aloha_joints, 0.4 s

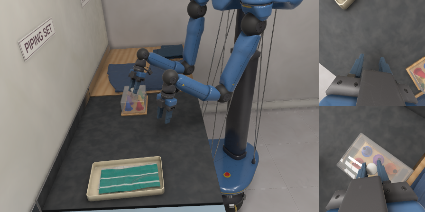R joints 10 5 119 12 -97 -22, 532 -249 911, 47 13 -87, 27 -96 0, 30. L joints -12 17 109 0 -113 25, 538 120 917, 20 -4 -98, 22 -97 8, 46. Torso joints 656. Base. Camera 1080 1098 1692, -40 -75 -53, -86 51 -6
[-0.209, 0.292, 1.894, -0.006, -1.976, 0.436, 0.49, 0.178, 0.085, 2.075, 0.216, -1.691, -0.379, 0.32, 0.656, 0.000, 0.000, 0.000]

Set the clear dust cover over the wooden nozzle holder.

[-0.209, 0.292, 1.894, -0.006, -1.976, 0.435, 0.49, 0.178, 0.077, 2.061, 0.216, -1.668, -0.383, 0.21, 0.656, 0.000, 0.000, 0.000]
